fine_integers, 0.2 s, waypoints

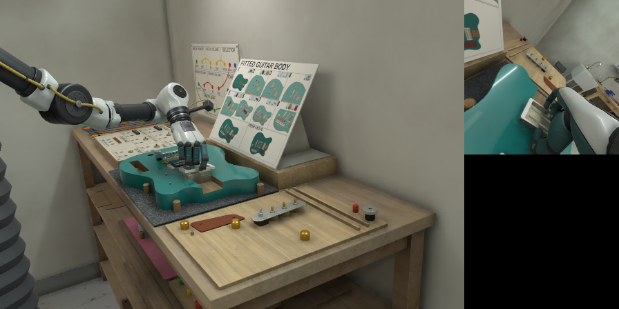R 490 -392 901, -13 -6 -99, -47 -87 11, 26, tips 16 19 107, 16 76 108, 6 44 63, -10 43 56, -22 42 51. Base. Camera -340 -1070 1272, 79 53 -30, 54 -84 -7
48999,-39186,90125,29562,-7541,-1718,2616,1596,1880,10650,1619,7555,10751,630,4438,6321,-1047,4255,5620,-2193,4233,5121,0,0,0

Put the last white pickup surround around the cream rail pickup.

48925,-39276,89865,29618,-7491,-1793,1106,1589,2251,10560,1709,7161,10634,632,4442,6316,-979,4188,5690,-2131,4143,5195,6,-11,5
